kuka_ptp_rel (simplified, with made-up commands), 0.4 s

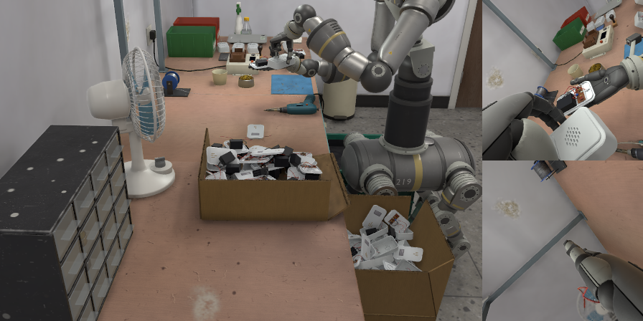R joints 10 -7 -15 97 -20 13 -171, 602 -31 983, 52 20 83, 82 18 -55, 25, tips 47 87 62, 22 121 81, 3 129 85, -15 122 82, -33 103 72. L joints 50 36 -32 116 59 -80 -2, 560 96 984, 5 -6 -100, -63 78 -7, 48, tips 13 -8 105, 19 -68 105, 5 -68 105, -8 -36 48, -18 -33 44. Torso joints 236. Camera 791 1845 1533, -4 -88 -48, -100 5 -1

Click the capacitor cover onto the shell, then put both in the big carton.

R: GRIP(24.6)
L: PTP_REL {A1 8.99, A2 -10.53, A3 -5.49, A4 -12.62, A5 3.20, A6 0.82, A7 -10.31}
L: GRIP(33.5)
